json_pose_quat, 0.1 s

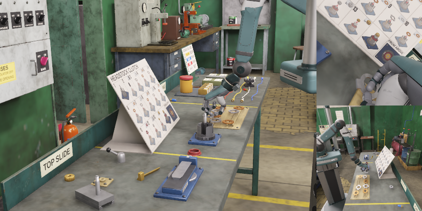R 261 429 45, 0 1 -100, 45 89 1, 0, tips 17 35 107, 19 54 109, 6 44 63. Base. Camera -1414 890 543, 96 -13 -25, -14 -99 -2
{"arm": {"position": [0.261, 0.429, 0.045], "rotation": [0.000, 0.233, 0.972, 0.003], "gripper": 0.000, "thumb": [0.017, 0.035, 0.107], "index": [0.019, 0.054, 0.109], "middle": [0.006, 0.044, 0.063]}, "base": [0.000, 0.000, 0.000]}

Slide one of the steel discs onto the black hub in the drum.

{"arm": {"position": [0.286, 0.384, 0.049], "rotation": [0.000, 0.276, 0.961, 0.003], "thumb": [0.018, 0.041, 0.104], "index": [0.020, 0.048, 0.105]}}
